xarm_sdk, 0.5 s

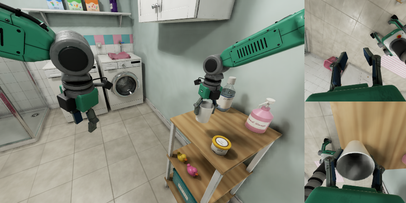R 553 -316 224, -1 0 -100, 0 -100 0, 66. L 448 152 303, 13 19 -97, -53 -82 -23, 45. Base. Head -8 31. Camera 133 -14 558, 85 -12 -52, -14 -99 0
right.set_servo_cartesian([552.7, -316.4, 224.1, -179.7, 0.4, -0.1])
right.set_gripper_position(484)
left.set_servo_cartesian([448.4, 152.4, 302.7, -166.6, 0.0, -33.0])
left.set_gripper_position(330)
base.move(0.0, 0.0, 0.0)
head.move(-8.1, 31.0)

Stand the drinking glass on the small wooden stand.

right.set_servo_cartesian([603.1, -363.4, 168.6, -180.0, 0.0, -0.2])
right.set_gripper_position(413)
left.set_servo_cartesian([448.4, 152.2, 302.6, -166.6, 0.0, -32.9])
base.move(0.1, 0.2, 0.0)
